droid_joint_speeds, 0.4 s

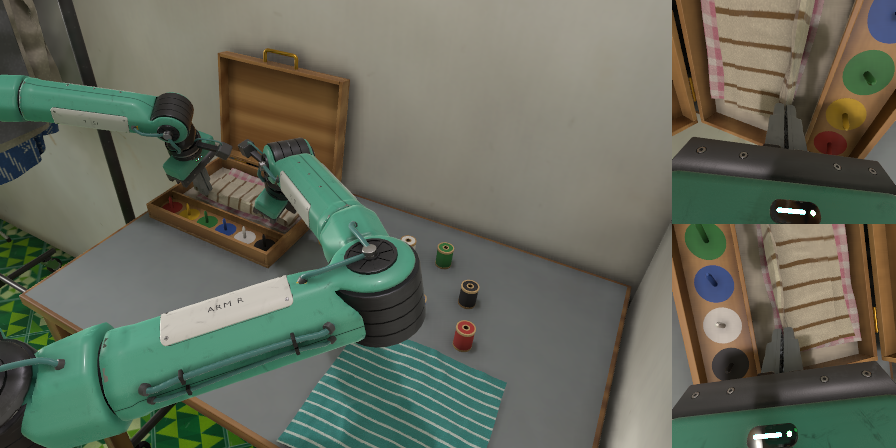R joints 109 57 -110 102 -80 53 -41, 655 -266 46, 36 36 -86, 93 -18 31, 2. L joints 106 2 -107 72 -88 74 -30, 692 -81 44, 32 2 -95, -93 18 -31, 2. Torso joints 458. Base. Camera -108 -674 676, 75 27 -61, 34 -94 0

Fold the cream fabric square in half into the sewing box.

[0.03, 0.01, 0.03, 0.00, -0.21, -0.12, 0.02, 1.00, 0.07, 0.00, -0.03, 0.02, -0.20, -0.14, 0.11, 0.99, 0.000, 0.000, 0.000, 0.000]
